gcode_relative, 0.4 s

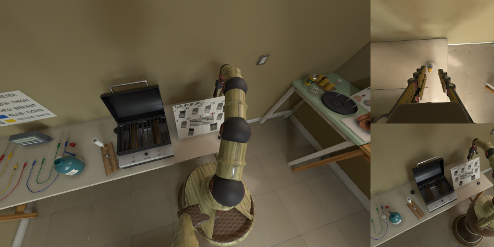R 741 -381 99, 0 1 -100, -7 -100 -1, 36. Base. Camera 47 164 950, 50 -16 -85, -31 -95 0

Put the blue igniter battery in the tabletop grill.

G91 G1 X-0.2 Y7.5 Z-27.4 A-0.4 B0.1 C0.0 S36.0
